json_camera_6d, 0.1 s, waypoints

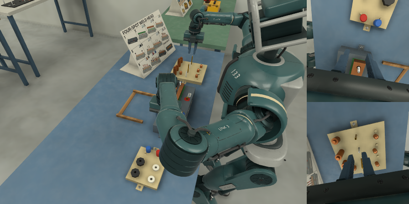R 233 -305 1229, 1 73 68, 94 22 -25, 20. L 46 86 818, 1 73 68, -94 -22 26, 40. Base. Camera 736, -1 -74 -68
{"right": {"position": [0.233, -0.305, 1.229], "rotation": [0.332, -0.646, 0.688, 0.943, 0.217, -0.251], "gripper": 0.020}, "left": {"position": [0.046, 0.086, 0.818], "rotation": [-0.341, 0.647, -0.682, -0.940, -0.225, 0.257], "gripper": 0.040}, "base": [0.000, 0.000, 0.000]}

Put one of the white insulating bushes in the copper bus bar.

{"right": {"position": [0.232, -0.305, 1.228], "rotation": [0.325, -0.643, 0.693, 0.946, 0.212, -0.247], "gripper": 0.021}, "left": {"position": [0.025, 0.137, 0.763], "rotation": [-0.342, 0.633, -0.695, -0.940, -0.224, 0.258], "gripper": 0.040}, "base": [0.000, 0.000, 0.000]}
